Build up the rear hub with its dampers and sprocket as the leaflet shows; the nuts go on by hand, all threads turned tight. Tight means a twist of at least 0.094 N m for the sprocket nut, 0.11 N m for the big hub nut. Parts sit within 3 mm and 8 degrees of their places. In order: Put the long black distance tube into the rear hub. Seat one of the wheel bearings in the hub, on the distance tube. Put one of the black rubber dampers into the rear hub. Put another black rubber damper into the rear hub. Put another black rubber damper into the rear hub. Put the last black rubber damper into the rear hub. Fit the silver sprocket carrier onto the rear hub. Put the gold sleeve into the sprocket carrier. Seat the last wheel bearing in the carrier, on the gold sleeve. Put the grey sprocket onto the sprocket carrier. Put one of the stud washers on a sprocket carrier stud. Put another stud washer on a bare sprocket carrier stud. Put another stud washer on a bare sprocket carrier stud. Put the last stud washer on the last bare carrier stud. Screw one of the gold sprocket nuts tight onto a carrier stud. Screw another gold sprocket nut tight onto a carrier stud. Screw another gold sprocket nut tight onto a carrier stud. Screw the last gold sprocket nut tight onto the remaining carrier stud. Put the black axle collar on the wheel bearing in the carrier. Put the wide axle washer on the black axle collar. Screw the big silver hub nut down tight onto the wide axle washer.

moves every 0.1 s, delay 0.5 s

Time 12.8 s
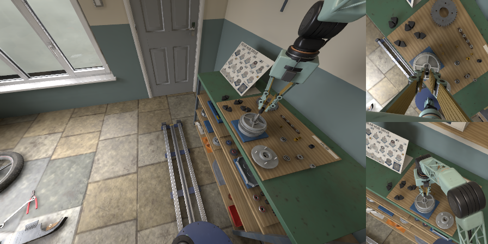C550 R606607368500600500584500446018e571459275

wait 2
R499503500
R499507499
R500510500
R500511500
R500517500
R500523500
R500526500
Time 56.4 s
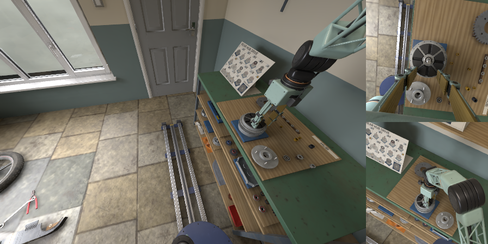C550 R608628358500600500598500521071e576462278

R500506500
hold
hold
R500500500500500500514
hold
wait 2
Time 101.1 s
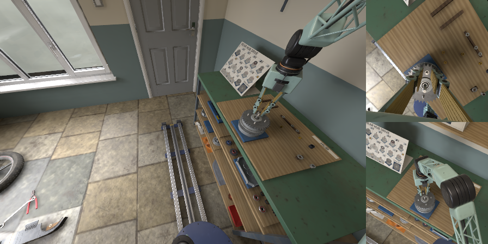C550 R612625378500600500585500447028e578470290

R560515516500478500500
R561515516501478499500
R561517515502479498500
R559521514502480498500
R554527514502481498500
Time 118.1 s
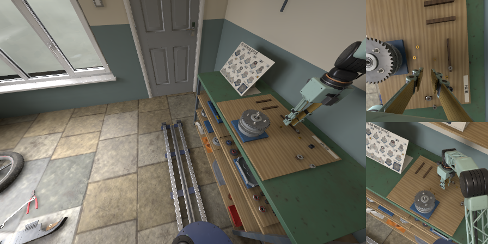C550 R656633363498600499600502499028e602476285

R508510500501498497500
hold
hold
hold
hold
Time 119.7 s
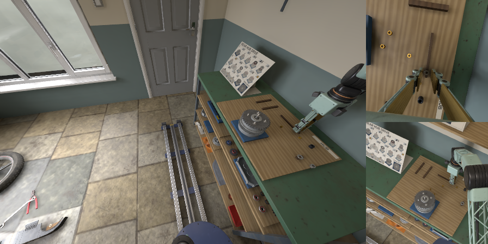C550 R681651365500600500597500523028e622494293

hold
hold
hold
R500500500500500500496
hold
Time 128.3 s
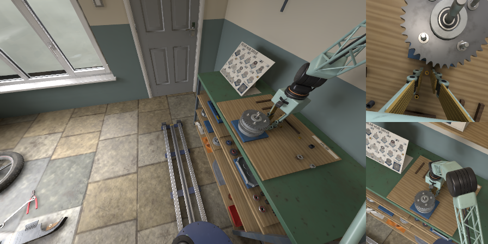C550 R636653373500600500472500596025e597485300

R500500500500500500496
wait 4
R500491500
R500480500
R499465500
R499456500
R496446497499498500500
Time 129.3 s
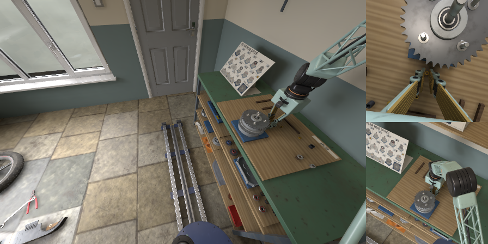C550 R636653373500600500472500596012e597485300

R491445495499496500500
R475455487499491500500
R460471480499486501500
R456481478499484501500
R463487481498486501500
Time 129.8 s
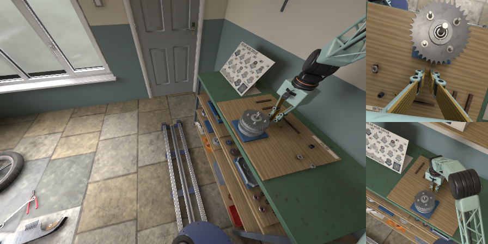C550 R636637373500600501472499596012e594478294

R478500488498491502500
R491510495
R499511500
hold
R500500500
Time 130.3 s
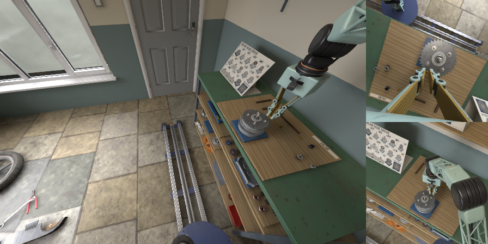C550 R620618365502600502452499588012e581463279

hold
hold
hold
hold
hold
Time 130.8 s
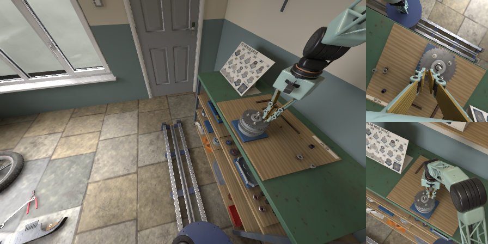C550 R616621362500600500447500585012e578463278

hold
R500503500
R499506499
R499507500
R500505500
R500505500
R500505499
R500504500
hold
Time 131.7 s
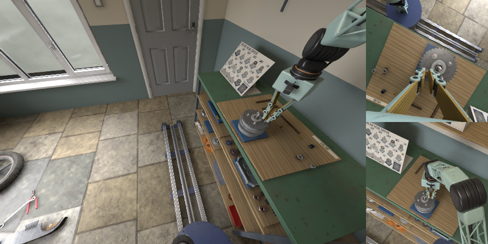C550 R616622362500600500447500585012e578463278

R500501500
hold
R500501500500502500500
R500500500500512500500
R500500500500524500500
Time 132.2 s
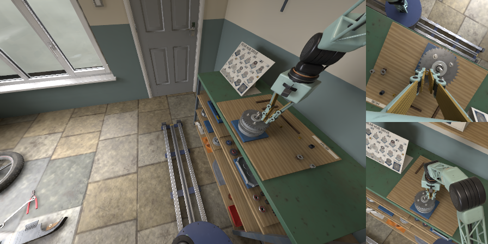C550 R616624362500600500447500585012e579464280

R500500500500533500500
R500500500500538500500
R500500500500539500500
R500500500500539500500
R500500500500540500500
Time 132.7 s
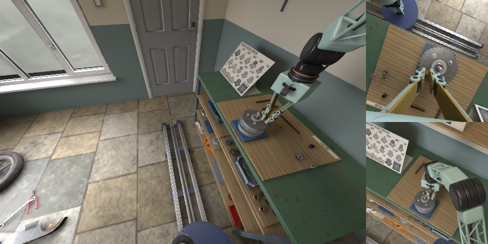C550 R616624362500600500458500591012e579464279

R500500500500540500500
R500500500500540500500
R500500500500540500500
R500500500500540500500
R500500500500540500500
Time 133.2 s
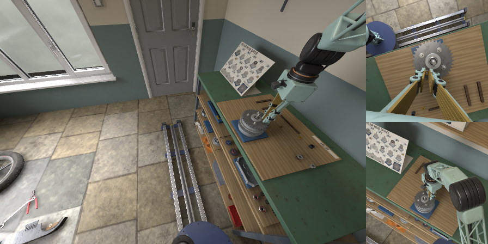C550 R616624362500600500528500596012e579464279

R500500500500540500500
R500500500500540501500
R500500500500540501500
R500500500500540500500
R500500500500540500500
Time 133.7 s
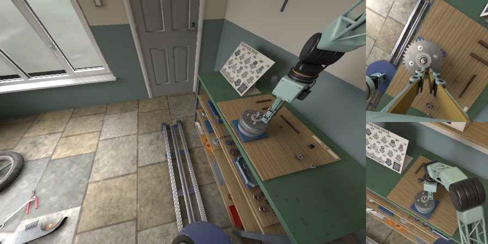C550 R616624363501600500586499551012e579464280

R500500500500540500500
R500500500500540500500
R500500500500540500500
R500500500500540501500
R500500499500540501500
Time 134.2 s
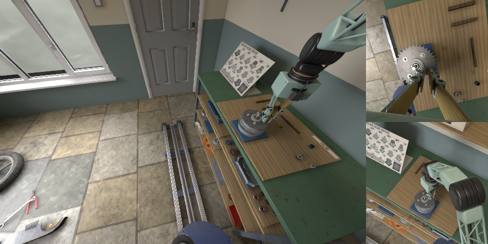C550 R616624363501600500597499478012e579464280

R500500499500540500500
R500500500500540500500
R499500500500540500500
R499500500500540500500
R499500500500540500500
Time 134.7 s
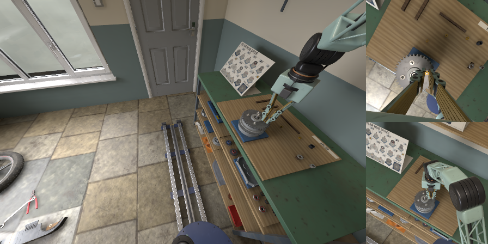C550 R616624362500600500556500417012e579464280

R500500500500540500500
R500500500501540500500
R499500500501540500500
R499500500500540500500
R499500500500540500500
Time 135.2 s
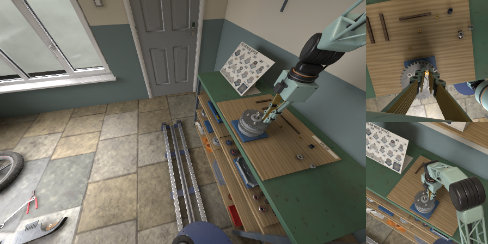C550 R616624362500600500484500401012e579464280

R500500500500540500500
R500500500501535501500
R500500500500527501500
R499500500500518500510
R499500500500509499507
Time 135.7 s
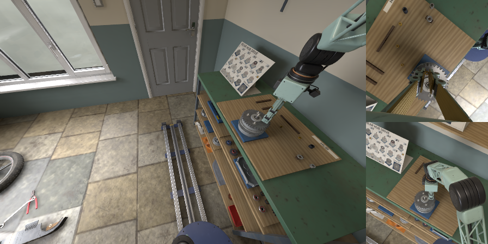C550 R616624362501600500420500440012e579464280

hold
hold
hold
hold
R501500500501488502500
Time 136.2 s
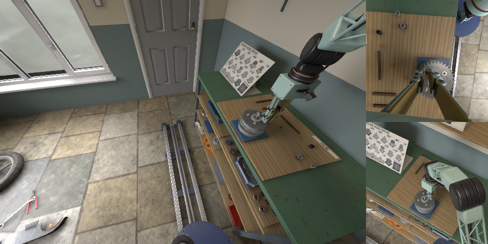C550 R616624362500600500401500487015e579464280

R501500500502476503500
R502500500503469503500
R500500500503466502500
R501500500503465502500
R500500500504465502500
R501500500504465502500
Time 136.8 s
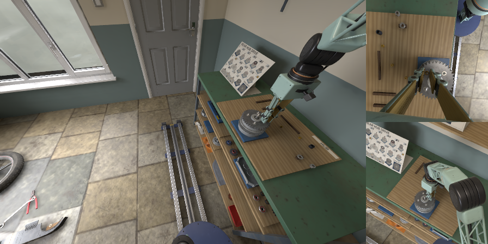C550 R616624362500600500402500481020e579464279

R501500500504465501500
R501501500505465501500
R500501499505465501500
R500500500506465501500
R500500500506465501500
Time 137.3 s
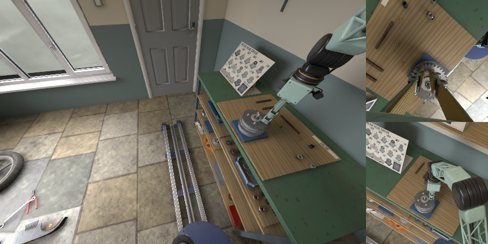C550 R616625362494600504432499427020e582463278

R501500500506465500500
R501500500506465499500
R500500500506463498500
R500500500506461497500
R500500500506460497500
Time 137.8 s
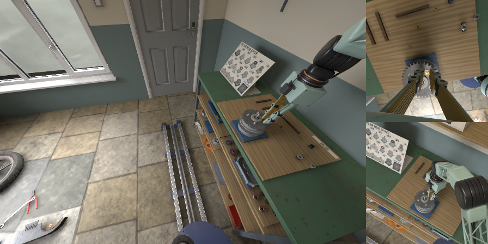C550 R616625362490599507484505401020e584464277

R500500500506460496500
R500500500506460496500
R499500500506460496500
R500500500506461496500
R500500500506461496500
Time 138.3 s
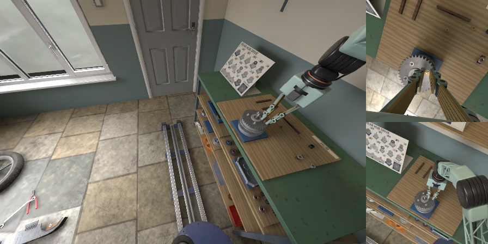C550 R616625362486599509556516419020e586464276

R500500500506460496500
R500500500505460497500
R500500500505461497500
R500500500506461496500
R500500500506461496500
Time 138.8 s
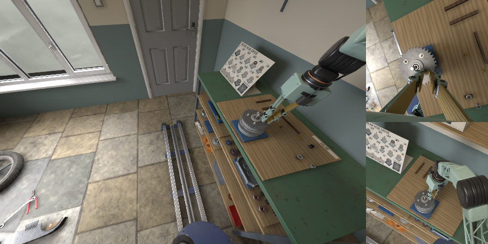C550 R616625362486599510597516481020e586464276

R500500500506460496500
R500500500506460496500
R500500500506460496500
R500500500506461496500
R500500500506461497500
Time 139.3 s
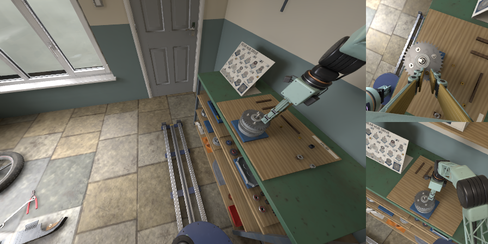C550 R616625362485598509584508553020e586464276

R500499499506461497500
R500500500506460496500
R500501500506460496500
R500500500505465496500
R500500500504473497500
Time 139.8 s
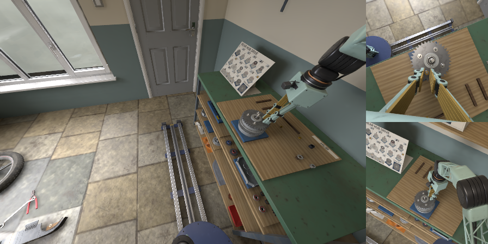C550 R616625362486599509525494597020e586464276

R499500500502483499492
R500500500501493500500
hold
hold
hold
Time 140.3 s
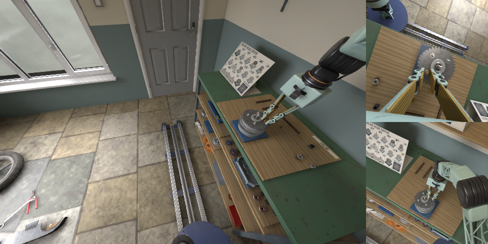C550 R616625362486599509454485588020e586464276

hold
R500500500498512501500
R500500500496524502500
R500500500495533503500
R500500500495538503500
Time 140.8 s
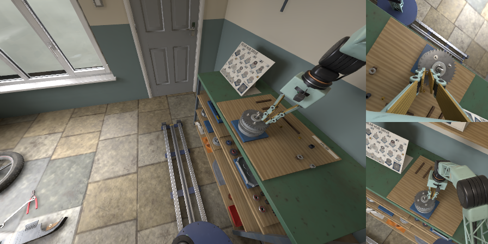C550 R616625362485598509441484579013e586464276

R500500500495539504500
R500500500494539504500
R500500500494540504500
R500500500494540504500
R500500500494540504500
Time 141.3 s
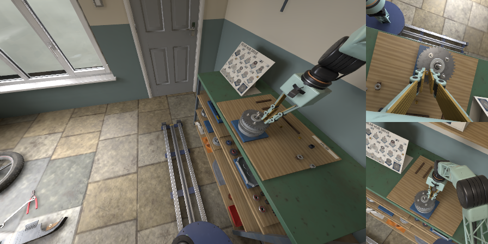C550 R616625362486599509476488596013e586464276

R500500500494540504500
R500500500494540504500
R500500500494539504500
R500500500494539504500
R500500500494539504500
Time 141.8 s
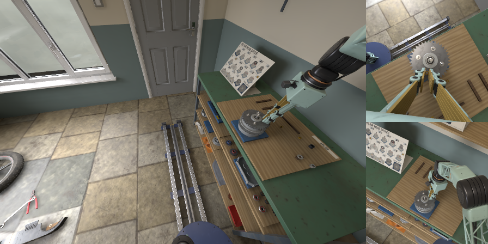C550 R616625362485598510548499588013e586464276

R500500500494540504500
R500500500494540504500
R500500500494540504500
R500500500494540504500
R500500500494539504500
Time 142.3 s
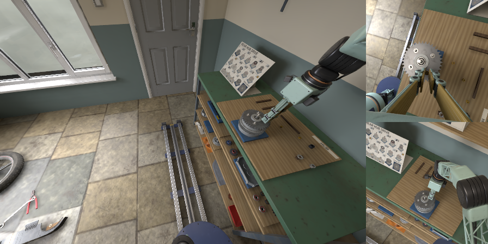C550 R616625362485598509594511531013e586464276

R500500500494539504500
R500500500494540504500
R500500500494540504500
R500500500494540504500
R500500500494540504500
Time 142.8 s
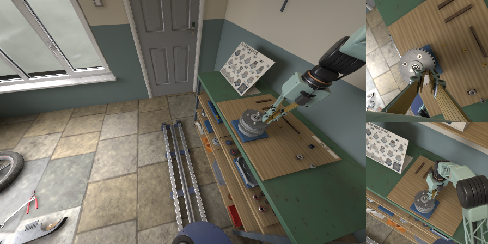C550 R617625362486599509589517457013e586464276

R500500500494540504500
R500500500494539504500
R500500500494539503500
R500501500494540503500
R499500500495540504500
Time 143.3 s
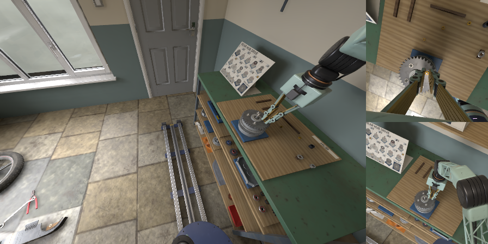C550 R617625362485599509533514407013e586464276

R500500500495540504500
R500500500494540504500
R500500500494539504500
R500500500494540504500
R500500500495538504500
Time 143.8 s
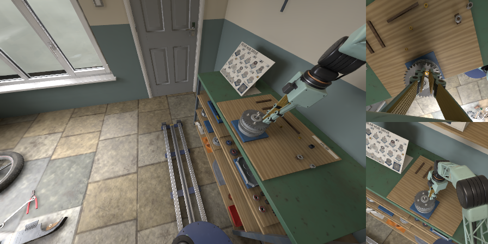C550 R617625362486599509460503408013e586464277

R500500500495531503500
R500500500497523502506
R500500500498512501500
hold
hold
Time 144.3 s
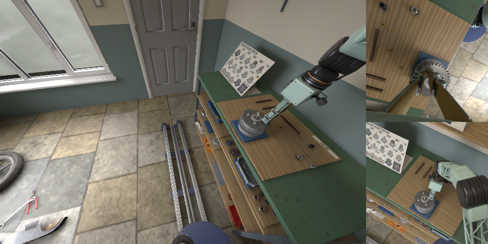C550 R617625362486599509409490460013e586464276

hold
hold
R500500500502488499500
R500500500504476498500
R500500500505468497500
